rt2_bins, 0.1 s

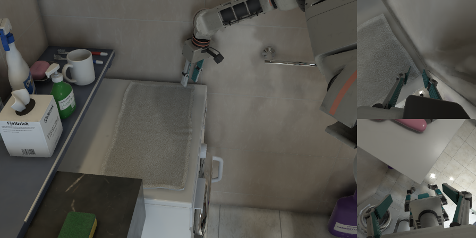R 495 19 899, 0 0 -100, 0 -100 0, 144. L 133 907 795, -4 26 -97, 100 1 -4, 40. Camera -626 -19 1596, 46 61 -64, 79 -61 -1

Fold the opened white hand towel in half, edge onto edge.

0 128 128 128 128 128 128 0 129 127 125 128 128 128 184
